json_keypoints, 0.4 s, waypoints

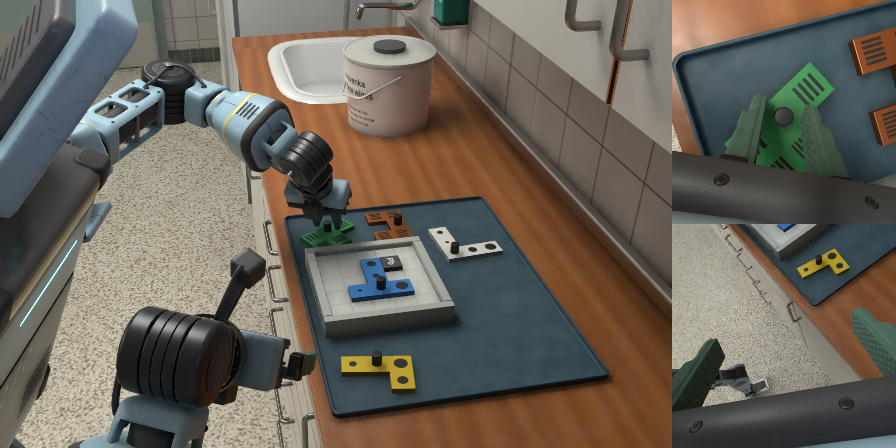R 416 -100 257, 13 77 -63, 98 -20 -4, 110. L 442 525 37, 12 47 -87, 97 -24 1, 31. Base. Camera 548 -697 785, -6 85 -52, 100 7 -1
{"right": {"points": [400.5, -192.1, 332.3, 352.3, -87.3, 259.3, 479.6, -113.0, 254.2]}, "left": {"points": [427.5, 468.4, 141.5, 467.0, 518.8, 36.9, 417.7, 530.8, 36.4]}, "base": [0.0, 0.0, 0.000]}

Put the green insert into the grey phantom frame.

{"right": {"points": [400.3, -192.3, 332.4, 352.1, -87.5, 259.4, 479.4, -113.1, 254.3]}, "left": {"points": [427.0, 468.3, 135.0, 466.9, 518.5, 30.4, 417.7, 530.6, 29.8]}}
